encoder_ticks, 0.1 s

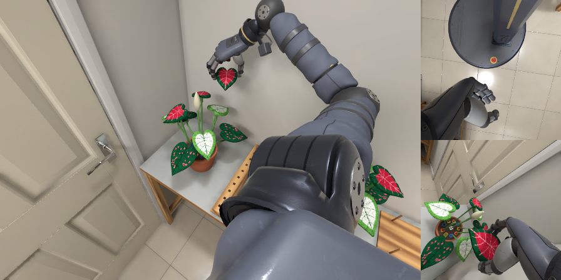R joints -33 70 59 93 90 -81 -52, 396 -612 1267, 12 -24 -96, 83 55 -4, 68, tips 15 4 125, 24 87 125, 7 88 125, -10 42 57, -22 42 52. L joints -6 9 -99 12 38 -13 18, -96 308 594, -61 52 -59, -40 44 80, 21, tips 15 -29 124, 21 -64 125, 4 -65 125, -12 -65 122, -28 -67 109. Torso joints 927. Base. Head -56 49. Camera 94 -65 1635, 37 -55 -75, -83 -56 0
1671,2844,2724,3111,3075,1128,1458,68,15,4,125,24,87,125,7,88,125,-10,42,57,-22,42,52,1978,2155,925,2190,2477,1897,2255,21,15,-29,124,21,-64,125,4,-65,125,-12,-65,122,-28,-67,109,927,0,0,2048,1411,2601

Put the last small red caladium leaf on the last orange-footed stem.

1662,2844,2688,3135,3150,1133,1324,53,15,12,124,23,82,125,7,85,125,-11,42,57,-22,42,52,1977,2149,928,2177,2491,1902,2238,21,15,-29,125,21,-64,125,4,-65,126,-12,-65,122,-28,-67,109,927,0,0,2048,1411,2601
